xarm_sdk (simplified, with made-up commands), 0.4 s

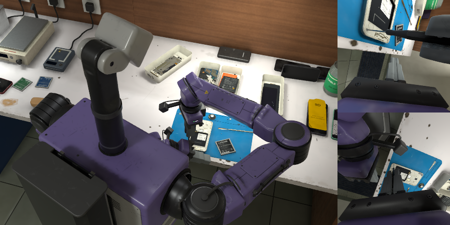R 395 0 95, 0 0 -100, 61 79 0, 7. L 370 -87 33, 57 -67 -47, 23 -42 88, 0. Base. Camera -346 -445 1165, 54 39 -75, 58 -81 0
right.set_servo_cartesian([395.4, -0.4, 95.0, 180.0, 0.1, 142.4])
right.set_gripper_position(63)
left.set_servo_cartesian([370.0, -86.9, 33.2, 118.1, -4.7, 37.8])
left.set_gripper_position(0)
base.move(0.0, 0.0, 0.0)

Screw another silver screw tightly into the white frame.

right.set_servo_cartesian([394.5, -1.1, 93.8, 180.0, 0.2, 80.5])
right.set_gripper_position(0)
left.set_servo_cartesian([370.3, -87.0, 33.2, 118.1, -4.6, 37.8])
